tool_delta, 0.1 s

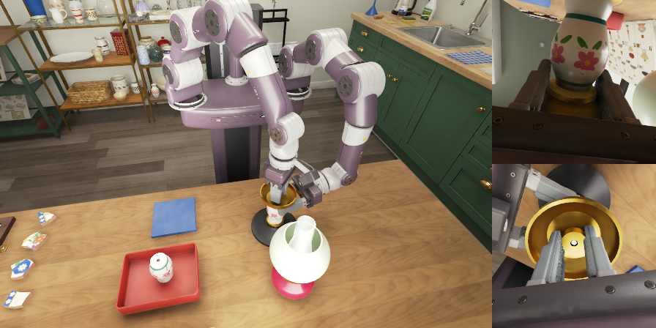R 91 563 499, 0 100 0, -53 0 -85, 27. L 90 600 500, -92 21 -33, 34 -1 -94, 55. Base. Camera 1525, 0 67 74, 100 0 0

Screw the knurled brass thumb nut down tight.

R500500500500500482515 L500500500500500500496 B500500500
